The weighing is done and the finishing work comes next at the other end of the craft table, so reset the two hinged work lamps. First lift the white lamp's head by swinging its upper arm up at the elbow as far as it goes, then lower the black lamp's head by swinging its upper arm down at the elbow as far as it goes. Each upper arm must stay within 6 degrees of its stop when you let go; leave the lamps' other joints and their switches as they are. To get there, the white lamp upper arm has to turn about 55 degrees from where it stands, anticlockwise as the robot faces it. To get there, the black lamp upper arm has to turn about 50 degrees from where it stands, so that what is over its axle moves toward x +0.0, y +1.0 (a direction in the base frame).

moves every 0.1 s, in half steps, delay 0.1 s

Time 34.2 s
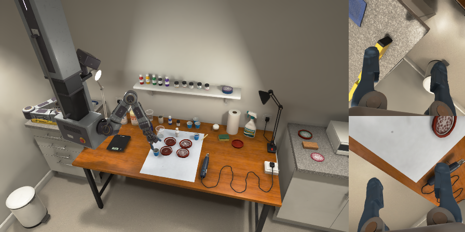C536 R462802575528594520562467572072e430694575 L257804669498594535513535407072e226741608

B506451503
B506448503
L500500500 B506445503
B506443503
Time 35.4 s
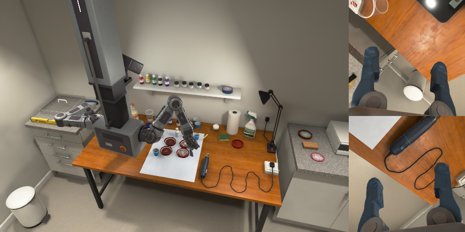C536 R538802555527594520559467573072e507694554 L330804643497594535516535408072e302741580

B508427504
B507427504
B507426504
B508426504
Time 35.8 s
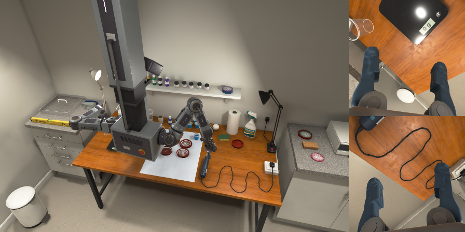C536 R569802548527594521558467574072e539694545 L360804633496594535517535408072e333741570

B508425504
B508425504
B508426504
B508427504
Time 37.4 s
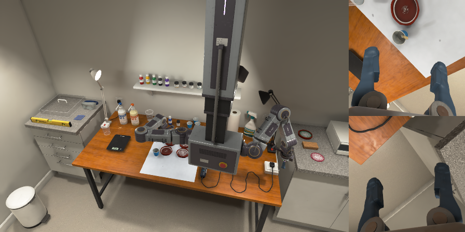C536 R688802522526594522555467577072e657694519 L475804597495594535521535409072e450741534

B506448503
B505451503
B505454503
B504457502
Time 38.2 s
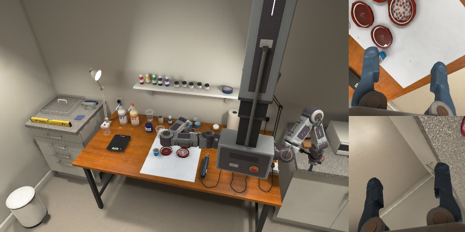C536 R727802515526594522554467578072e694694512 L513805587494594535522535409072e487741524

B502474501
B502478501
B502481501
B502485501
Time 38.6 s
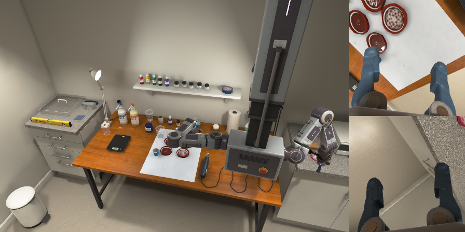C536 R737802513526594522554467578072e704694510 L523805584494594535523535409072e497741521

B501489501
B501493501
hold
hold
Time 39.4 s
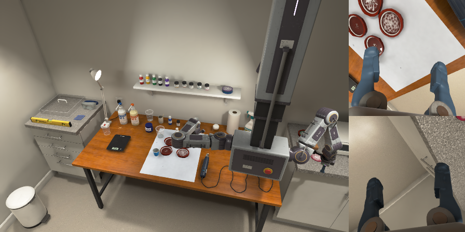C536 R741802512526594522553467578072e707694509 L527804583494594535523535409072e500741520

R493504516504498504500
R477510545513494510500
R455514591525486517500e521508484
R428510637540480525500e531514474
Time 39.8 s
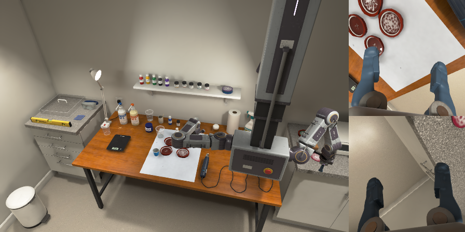C536 R738804519520593529552465577072e709695509 L527804583494594535523535409072e500741520

R400492680557476534500e541518467
R373460712569472541500e547524462
R355412731581470547500e549528456
R346358728589468549500e551532452
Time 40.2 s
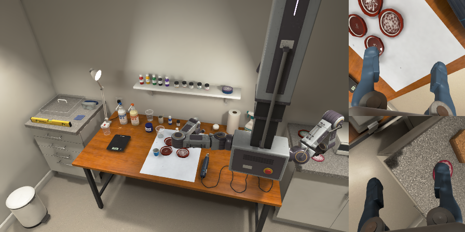C536 R718799553494578562551449569072e715699503 L527804583494594535523535409072e500741520

R350306707595470549500e548536449
R366264671596472548500e545538449
R389242626592476544500e541538450
R414242581585478539500e537538458
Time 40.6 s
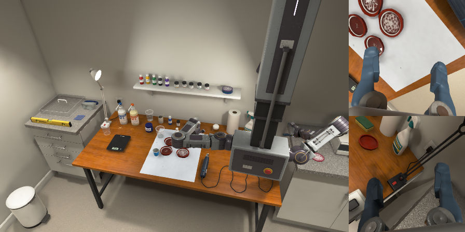C536 R695764585466531589558432546072e722704495 L527804583494594535523535409072e500741520

R441270543572482532500e531534463
R462316516557488525500e523530475
R479376501540492517500e516520482
R490432499e508512491
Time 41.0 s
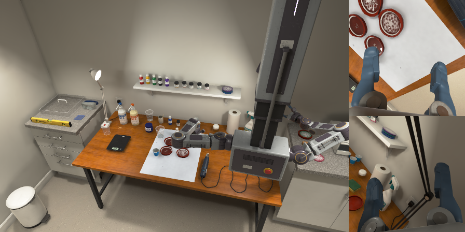C536 R686731590456493590566429526072e726708490 L527804583494594535523535409072e500741520

hold
hold
hold
hold
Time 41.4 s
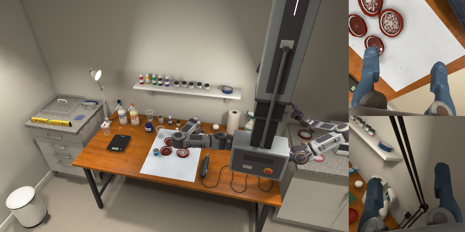C536 R686727590456488589567429524072e727709490 L527804583494594535523535409072e500741520

R489498523500500500495
R477494545501500499489
R466492571
R461492579501500499489
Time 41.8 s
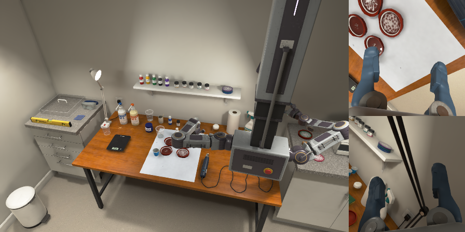C536 R683727596455488589566429524061e725707497 L527804583494594535523535409072e500741520

R459490578
R462492569501500501492
R472492554
R479496538499500501460
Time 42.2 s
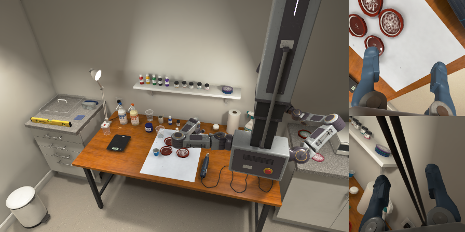C536 R677725608455487588566429523049e719706509 L527804583494594535523535409072e500741520

R487498524500500500460
R493498516500500500460
R497498508500500500463
hold
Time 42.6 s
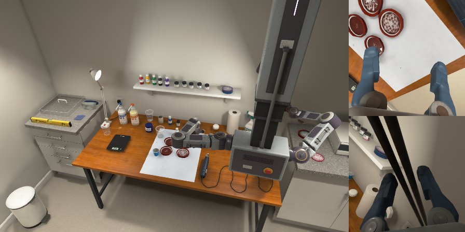C536 R675725612455487588566429524020e717706513 L527804583494594535523535409072e500741520

R500500500
hold
hold
R496508501499502496500
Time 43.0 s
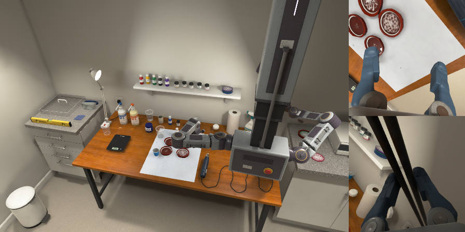C536 R675725612455488588566429524016e717706513 L527804583494594535523535409072e500741520

R487516504497502489500
R476528507496502482500
R465540510494502475500
R460546511491502469500
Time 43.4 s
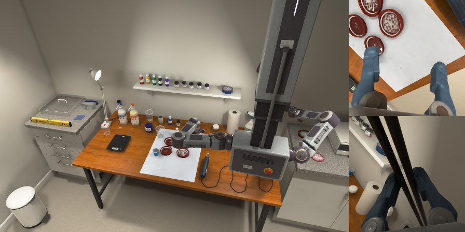C536 R671727613454493589560424525016e714704514 L527804584494594535523535409072e500741520

R458552511491502466500
R459556510491502466500
R460558511490502465500
R463562511490502465500
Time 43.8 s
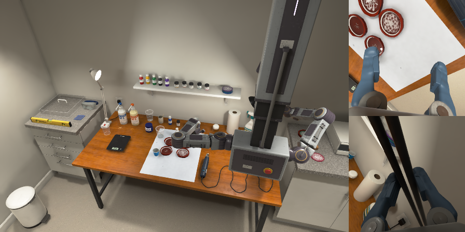C536 R663734615454507589544415529016e707700517 L527804584494594535523535409072e500741520

R466562509490502465500
R470564507491500466500
R473564507491500466500
R477568506490500465500
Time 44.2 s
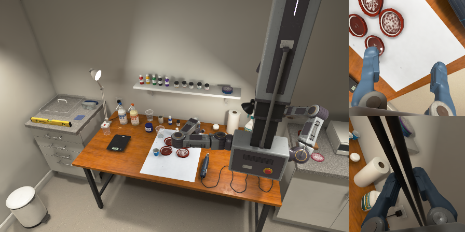C536 R657743617457520588526410534016e699697522 L527804584494594535523535409072e500741520

R480568506490502465500
R484570504490502465500
R487570504491502466500
R492566503491502469500
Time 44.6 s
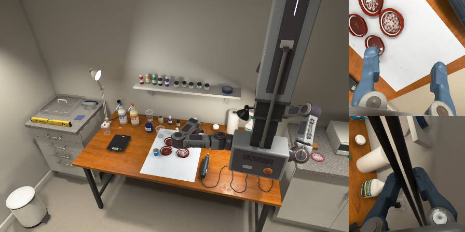C536 R652753618463533587508408539016e691697526 L527804584494594535523535409072e500741520

R496560501491502472500
R500552500493502476500
R504544499494500480500
R507534499496500484500
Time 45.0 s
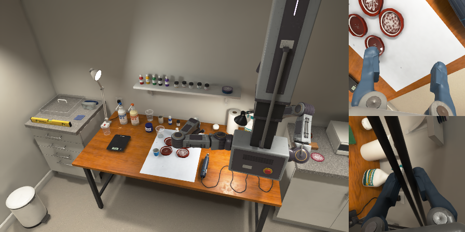C536 R650761619469542585495410543016e685697529 L526804584494594535523535409072e500741520

R508526497497500489500
R510518499
hold
hold
R504506499500500497540
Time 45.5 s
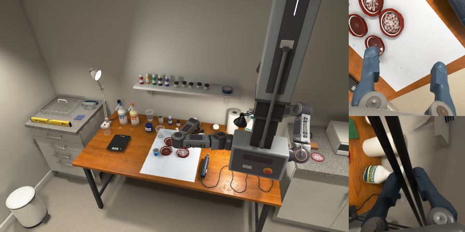C536 R650763619470544584491410544015e683698530 L527804584494594535523535409072e500741520

R500500500501500499540
R500500500501500501540
R501498499503500500540
R506492486503500500540
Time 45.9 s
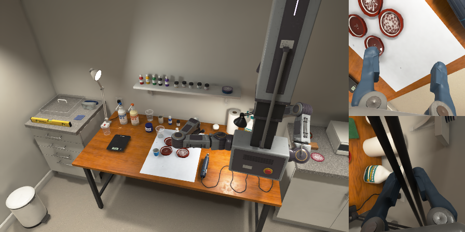C536 R650763619470544584491411544016e683698530 L527804583494594535523535409072e500741520

R511484472503500500540
R517474452500500500540e511466458
R522466435500500500540e515458442
R527460422500500500534
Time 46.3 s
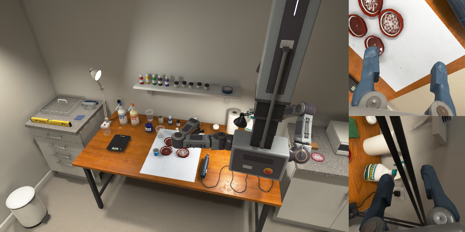C536 R652759612470543585491410543048e685693523 L527804583494594535523535409072e500741520

R531458415
R531456412
R531456412
R527464425
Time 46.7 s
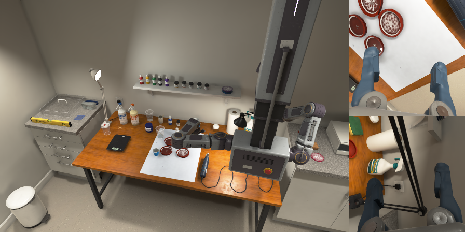C536 R658751597470543585491410543072e690685508 L527804583494594535523535409072e500741520

R520472443
R511484466
hold
hold
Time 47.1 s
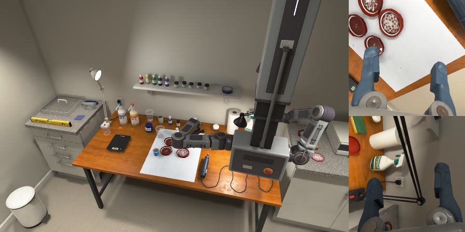C536 R660747589470543585491410543072e693683499 L527804583494594535523535409072e500741520

hold
hold
hold
hold
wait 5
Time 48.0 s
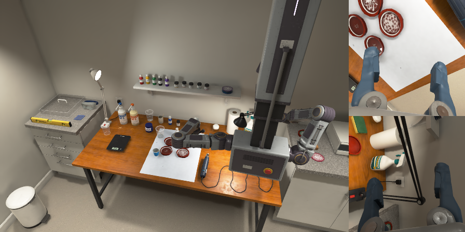C536 R660747589470543585491410543072e693683499 L527804583494594535523535409072e500741520

hold
hold
hold
hold
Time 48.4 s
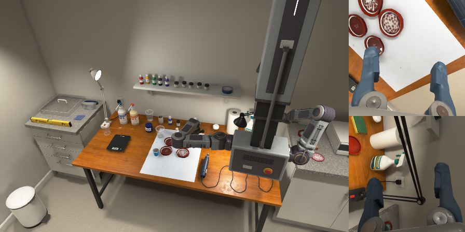C536 R660747589470543585491410543072e693683499 L527804583494594535523535409072e500741520

hold
hold
hold
hold
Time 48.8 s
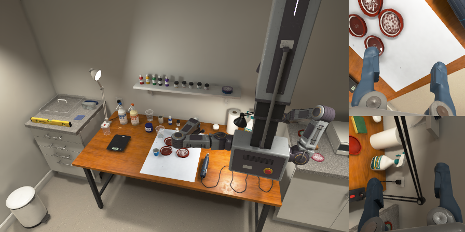C536 R660747589470543585491410543072e693683499 L527804583494594535523535409072e500741520

done
